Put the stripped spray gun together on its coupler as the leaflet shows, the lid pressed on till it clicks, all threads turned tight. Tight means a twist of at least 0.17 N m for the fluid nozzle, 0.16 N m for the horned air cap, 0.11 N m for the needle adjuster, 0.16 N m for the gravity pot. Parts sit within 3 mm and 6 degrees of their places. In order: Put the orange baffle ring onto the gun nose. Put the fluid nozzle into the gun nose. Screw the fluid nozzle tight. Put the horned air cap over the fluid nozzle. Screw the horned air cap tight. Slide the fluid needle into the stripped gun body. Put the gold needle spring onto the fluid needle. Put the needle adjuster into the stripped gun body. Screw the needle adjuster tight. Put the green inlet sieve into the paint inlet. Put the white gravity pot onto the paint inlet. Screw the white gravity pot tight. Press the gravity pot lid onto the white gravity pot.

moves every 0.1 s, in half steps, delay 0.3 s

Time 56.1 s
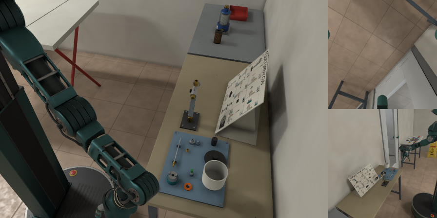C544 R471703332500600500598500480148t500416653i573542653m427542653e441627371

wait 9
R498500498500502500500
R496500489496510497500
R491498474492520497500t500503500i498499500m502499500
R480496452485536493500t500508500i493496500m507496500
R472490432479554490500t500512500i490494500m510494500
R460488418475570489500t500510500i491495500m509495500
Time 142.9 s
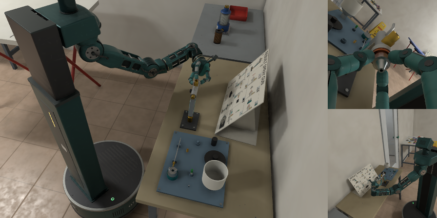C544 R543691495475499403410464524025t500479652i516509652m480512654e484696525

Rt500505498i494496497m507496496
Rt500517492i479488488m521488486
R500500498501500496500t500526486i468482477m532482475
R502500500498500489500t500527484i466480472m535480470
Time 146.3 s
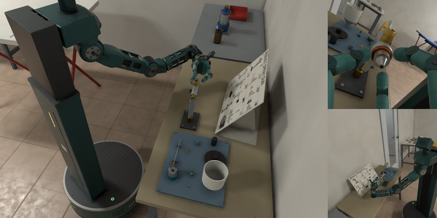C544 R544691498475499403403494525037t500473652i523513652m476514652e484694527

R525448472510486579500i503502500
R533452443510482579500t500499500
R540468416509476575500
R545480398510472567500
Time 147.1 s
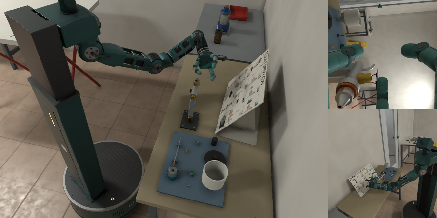C544 R556676488499495400449414505060t500462652i533519652m467519652e491688522

R521506372498468542500
R515508371496464544500
R507508371494460546500
R499508372493458548500
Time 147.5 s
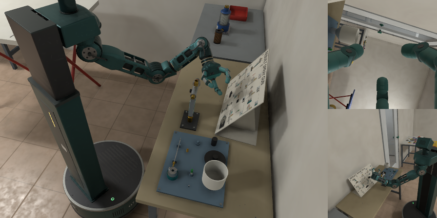C544 R564676462521502402481402494060t500462652i533519652m467519652e493692507

R492510377488454553500
R489514384488450557500
R483520395485446562500
R476522408484444564500
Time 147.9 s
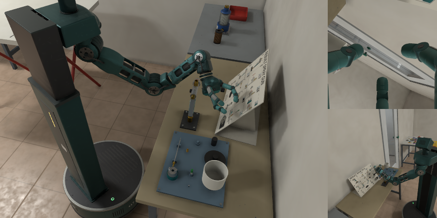C544 R567678436545509411515401497060t500462652i533519652m467519652e491696489

R469528427486442565500
R462532440488440565500
R458534454490440565500
R452536463490440565500
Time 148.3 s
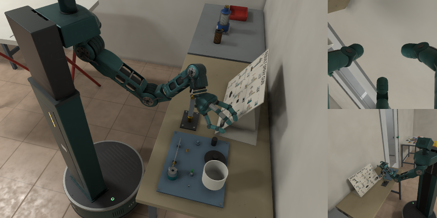C544 R564683414568525431551416520060t500462652i533519652m467519652e487698472

R446536472492438566500
R439538477492436566500
R435534480494436564500
R428532481495436562500
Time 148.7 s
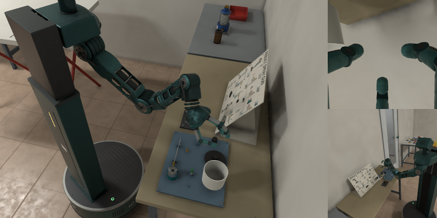C544 R556690404573554459568447552060t500462652i533519652m467519652e484696459

R424530480495434560500
R419528477495432558500
R416526472494430556500
R417526467495430552500
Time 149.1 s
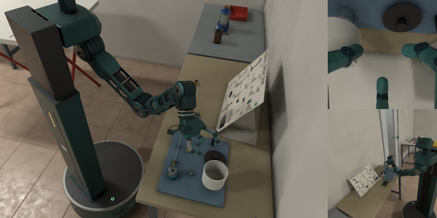C544 R542698400554583486553479582060t500462652i533519652m467519652e481692451

R423526466494436544500
R433522465494444535500
R450518473493458525500
R467512482495472515500
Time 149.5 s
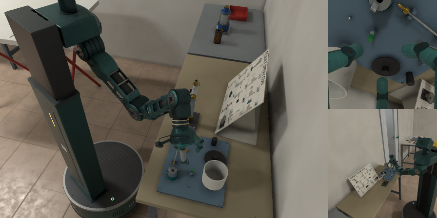C544 R524704395521598501512496599060t500462652i533519652m467519652e477691444

R483506491497486508500
hold
R500500500
hold
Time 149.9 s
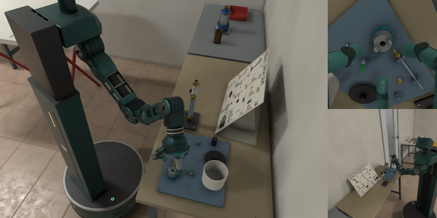C544 R513708389501600501481500598060t500462652i533519652m467519652e473693442

hold
R500506500
R500514500
R502526500
R502536498
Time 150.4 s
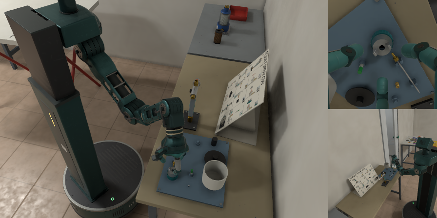C544 R512709389500600500479500598060t500462652i533519652m467519652e473693442

R500546500
R500550500
R500550500
R500546500
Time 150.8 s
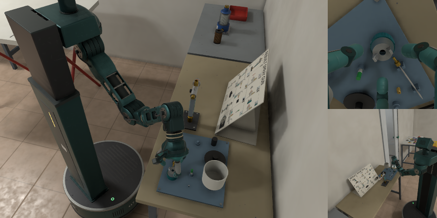C544 R512714388500600500479500598060t500462652i533519652m467519652e471695443

R500536500
R500526500
R500516500
R500510500
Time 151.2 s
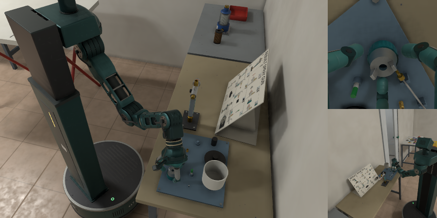C544 R512724388500600500479500598060t500462652i533519652m467519652e469700445

hold
R500500500500502500500
Rt500502500i498499500m502499500
Rt500505500i496498500m504497500
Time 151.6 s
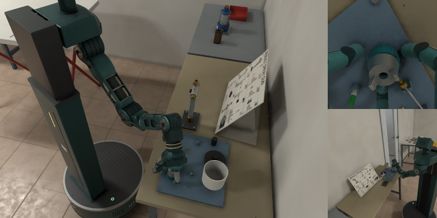C544 R512728388500600500479500598060t500462652i533519652m467519652e468702446

hold
Rt500504500i496498500m504497500
Rt500504500i496498500m504497500
Rt500504500i496498500m504498500
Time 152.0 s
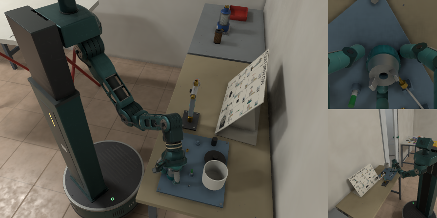C544 R512728388500600500480500598054t500465652i531518652m469518652e468702446

Rt500504500i496498500m504497500
Rt500504500i500500501m504497500
Rt500501500i497499499m503498499
Rt500506497i490494496m509495496
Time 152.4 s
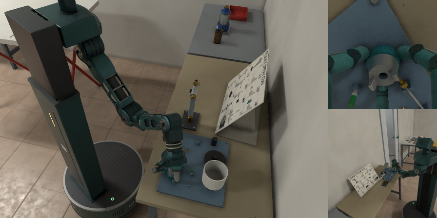C544 R512728388500600500480500598044t500470652i527516653m474515653e468702446

Rt500511495i484491493m515492493
Rt500513495i483490492m516491492
Ri483490493m516491493
hold
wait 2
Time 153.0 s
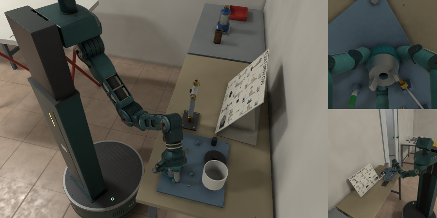C544 R512728388500600500480500598041t500472651i526515652m476514652e468702446

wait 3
R500496500
R500490500
R500476500
R500464502
R500452502
R500448500
R500444500
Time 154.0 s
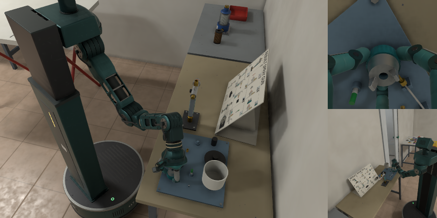C544 R512726388500600500480500598041t500472651i526515652m476514652e469701446

R498446500
R498458500
R500472500
hold
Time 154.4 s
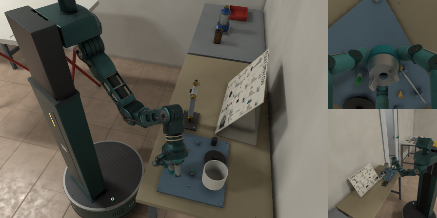C544 R513715388500600500480500598041t500472651i526515652m476514652e471696443

R500496500
hold
hold
R506492509498502498500
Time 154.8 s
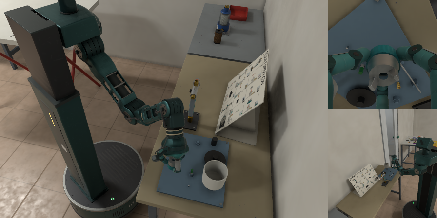C544 R512709388500600500480500598041t500472651i526515652m476514652e473693442

R517484519497508495500
R532476534496518489500
R547472545495528481500
R565466555498540469500
R579464559499550459500
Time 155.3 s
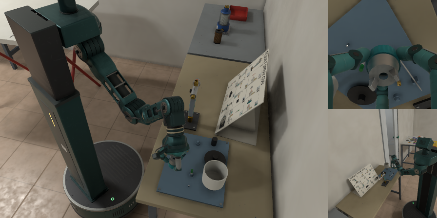C544 R514708390502600499482501598041t500472651i526515652m476514652e474693443

R587464557499558449500t500511496m516492494
R588468551503560442500m516492494
R586470542506562436500m516492493
R581468533506562432500m516492493
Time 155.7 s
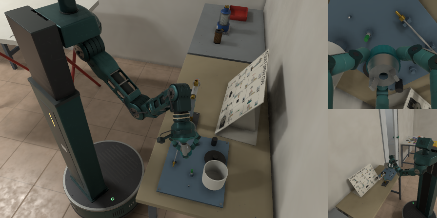C544 R527701400521598494510504599041t500472651i526515652m476514652e479693449

R576466528508562432500m516492493
R572464527511562431500m516492493
R564464530511562431500m516493493
R557464533511560431500m516493493
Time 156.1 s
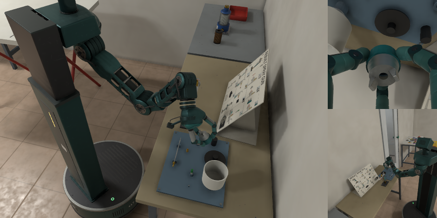C544 R545694409556581479550488586041t500472651i526515652m476514652e484694458

R548466537513560429500m516493493
R543468544515560430500i484490493m516493494
R534472557516560432500i484490493m516493494
R528476570516558432500i484490493m516493494
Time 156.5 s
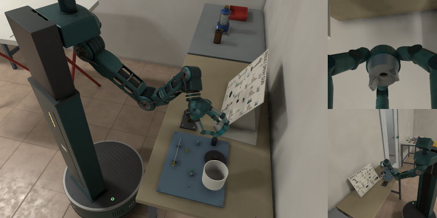C544 R560686415574550455567453557040t500472651i526515652m476514652e486696467

R519482585516556434500i484489493m516493493
R513488598513552437500i484489493m516493493
R507492609513548441500i484489493m516493493
R501496616512544445500i484489493m516493493
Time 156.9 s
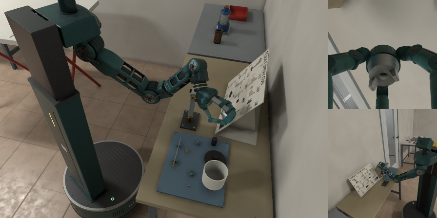C544 R566680423569525432556422527041t500472651i526515652m476514652e490697480

R494500621509540451500i484489493m516493494
R488502624506536456500i484489493m516493494
R481502625504530458500i484489493m516493494
R475500624501528460500i484489493m516493493
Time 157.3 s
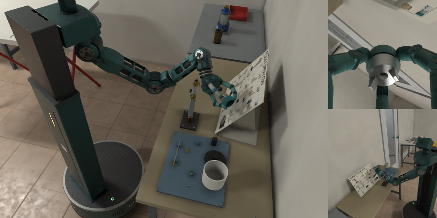C544 R568677447544506410518402502040t500472652i526515652m476514652e492695496

R472502621499526459500i484489493m516493493
R466504618498526457500i484489493m516493493
R461510613497526451500i484489493m516493493
R457516604498526443500i484489493m516493493
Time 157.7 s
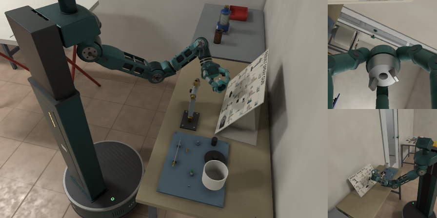C544 R564678472523498403487401499041t500472652i526515652m476514652e492691512

R456528585497528436500i484489493m516493493
R458538563498530433500i484489493m516493493
R464546540500526435500i484489493m516493494
R474544522501522441500i484489493m516493493
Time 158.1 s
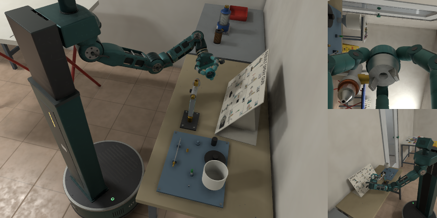C544 R555679495502493400455411506041t500472652i526515652m476514652e489687526

R484536507502516456500i484489493m516493493
R492524501501510472500i484489493m516493493
R496514497503506486500i484489493m516493493
R498506498i484489493m516493493
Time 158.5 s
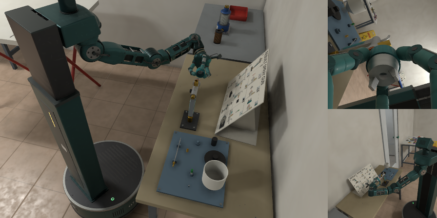C544 R547688505481496402422440518041t500472652i526515652m476514652e488685531

Ri484489493m516493493
Ri484489493m516493493
Ri484489493m516493493
R498500498i484489493m516493493
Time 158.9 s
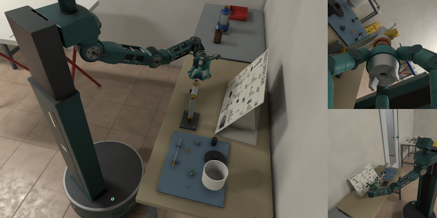C544 R546691505475500403416450521041t500472652i526515652m476514652e488684531

R497500493i484489493m516493493
R496500487i484489493m516494494
R495500481498500500500i484489492m516494493
R496500477i484489492m516494493
R494500475i484489493m516494494
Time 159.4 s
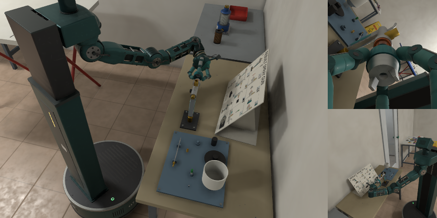C544 R546692505476500403416450521041t500472652i526515652m476514652e488685531

R494498475i484489493m516493493
R493500474i484489493m516493493
R492498476i484489493m516493493
R492500478i484489493m516493493
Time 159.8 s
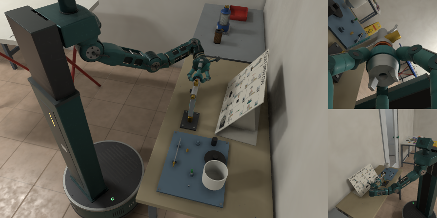C544 R545692500476499403416450521040t500472652i526515652m476514652e487689528

R495498483i484489493m516493493
R497500485i484489493m516494493
R498500491i484489493m516494494
R497500495i484489493m516494494
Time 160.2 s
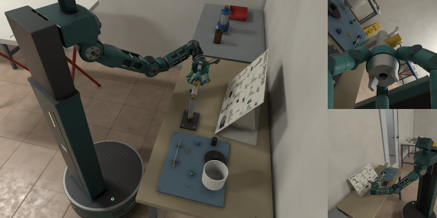C544 R544691495476499403416450521040t500472652i526515652m476514652e485694525

Ri485489493m516494494
Ri485489493m516494494
Ri485489493m516494494
Ri484489493m516494494
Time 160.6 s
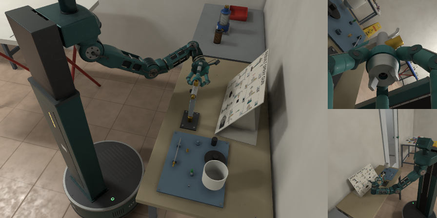C544 R543692494476499403416450521040t500472652i526515652m476514652e484696524

R499498496499502494500i485489494m515494495
R499500496492502466500t501510497i487490495m513495496
R499500496483500438500t500509497i488491495m512496496
R499500496478500421500i488491495m512496496
R499498496480500421500t500506498i491493497m509497497
R498498498487500449500t500502499i497498499m503499499
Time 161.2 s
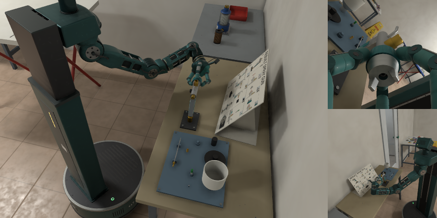C544 R543692494475500403410464523041t500472652i526515652m476514652e484696524

R498498500497500485500t500499500i501500500m499500500
R498498500510500536500t500499500i501501500
R498498500521500577500t500499500i502501500m499501500
R500498500525500598500t500499500
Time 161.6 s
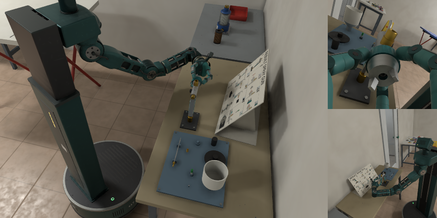C544 R543692494475500403403508525042t500471652i526515652m475515652e482698524

R500498502528500603500i501500500
R500500502528500601500
R502498500527500594500t500499500i499499500m502499500
R502498498517500560500i497498500m504498500
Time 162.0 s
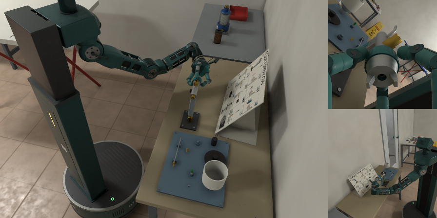C544 R543691493475499403414455523046t500469652i528516652m473515652e484696524

hold
Ri497498500m499500500
R500500500498500491500i499500500m502499499
R500500500489500457500t500503499i496497498m506497498
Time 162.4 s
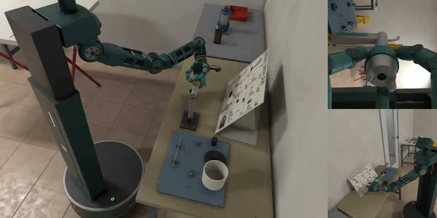C544 R543691494475499403451414513045t500468652i526515652m474515653e490688524

R498500500480500421500t500507498i492495497m511494496
R500500500473500404500t500508498i490494496m512493495
R500500500472500399500m511494496
R502500500472500397500
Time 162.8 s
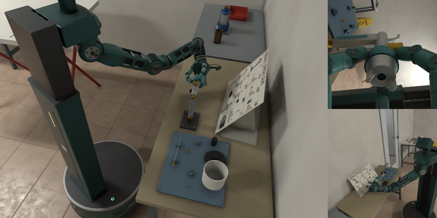C544 R543691494475500403441420515044t500468652i525515652m474515652e489689524

R502500500473498404500t500505499i494496498m508495497
R502500500481498440500t500501499i498499499m503498499
R502500500493498484500t500499500i501500500m500500499
R500500500509500538500t500498500i501501500m499500500
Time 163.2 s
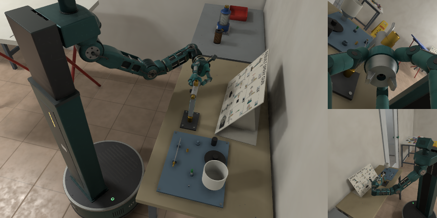C544 R543691493474501403404490526040t500470651i524514651m476514652e483697524

R500500500520500579500m499500500
R500500500527500598500t500499500
R500500500528500603500
R502498500528500603500t500501500
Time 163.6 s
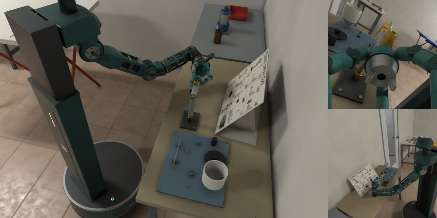C544 R543691494475500403404490525044t500469652i526515652m474515652e482698524

R502500500527500594500t500501501i501501501m502499500
R500500500517502560500t500503501m503498500
Rt500503501
Rt500501500i499500500m501500500
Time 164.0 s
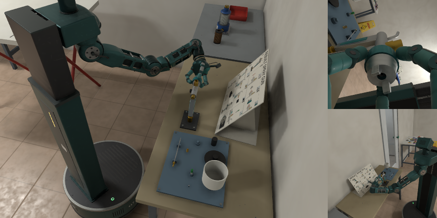C544 R543691494475499403436425517045t500469652i526515652m474515652e487692524

R500498500499500492500t500503498i495497498m505497498
R500498498489500457500t500507497i491495496m509495496
R500500500480500421500t500509497i489494496m511494495
R500500500473500402500i491495497
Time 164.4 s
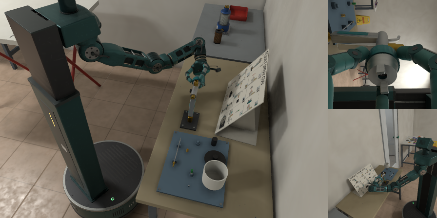C544 R543691494475499403451414513043t500470653i527515652m475515653e490687524

R500500500472500399500m510494496
R500500500472500399500
R500500502473498406500t500506498i494496498m508495497
R500500502483498440500t500502499i498499499m503498499
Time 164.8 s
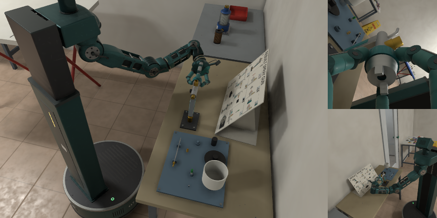C544 R543691493474501403414455523040t500471652i524514651m476514652e485694524

R500500500495500485500t500499500i501500500m499500500
R500498500509500538500t500499500
R500498500521500577500t500498500i501501500m499501500
R500500500525500598500
